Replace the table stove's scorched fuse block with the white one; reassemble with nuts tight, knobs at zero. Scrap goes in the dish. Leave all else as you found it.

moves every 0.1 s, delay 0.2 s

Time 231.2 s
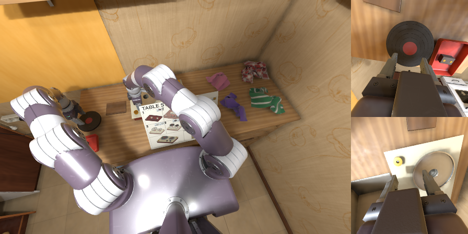C562 R444679370491599512476486596068e489582323 L359687345500600500524500403064e397588305

L500509501
L500514502
L500516503
L500513502
L501508500
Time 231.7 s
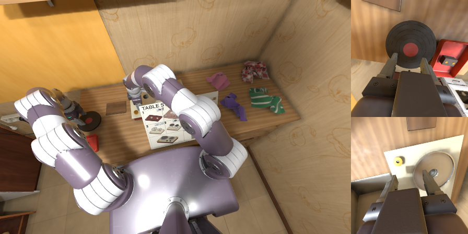C562 R444679370491599512476486596068e489582323 L358691346500600500524500403064e396593306

hold
hold
L501499499
hold
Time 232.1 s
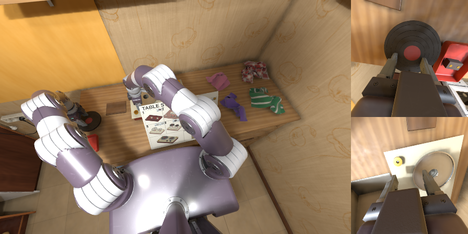C562 R444679370491599512476486596068e489582323 L358695347500600500524500403064e396595306

hold
L501501499
L502504499
L502506499
L502507499
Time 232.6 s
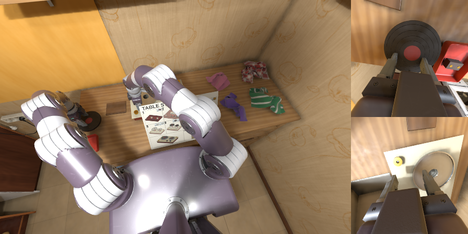C562 R444679370491599512476486596068e489582323 L358695347500600500524500403064e396596306

L503508500
L505509500
L507509500
L510509499
